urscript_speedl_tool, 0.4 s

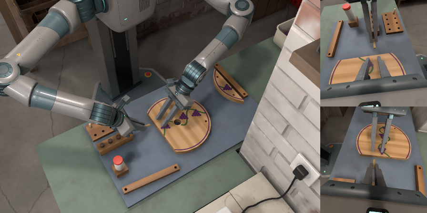R -80 1125 700, 50 81 30, 50 1 -87, 8. L 0 1136 737, -49 81 -31, -54 0 84, 30. Base. Camera 1966, 0 81 58, 100 1 0

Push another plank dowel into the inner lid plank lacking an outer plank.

speedl(in_tool([-0.017, 0.016, 0.059, 0.04, 0.21, -0.07]), a=5) # right
rq_move(254) # right
speedl(in_tool([0.000, 0.000, 0.000, 0.00, 0.00, 0.00]), a=5) # left
rq_move(196) # left
set_base([0.000, 0.000, 0.000])
